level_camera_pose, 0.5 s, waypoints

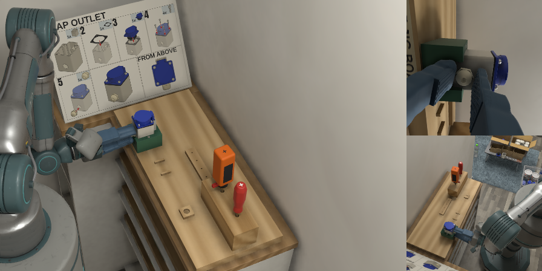R -146 1412 1299, 90 1 43, 10 -97 -20, 24. Base. Camera 1503, 3 74 67, 100 -4 0
R463853575590501543510403480024 B500500500

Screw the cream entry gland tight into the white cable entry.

R462854577590501543475420554014
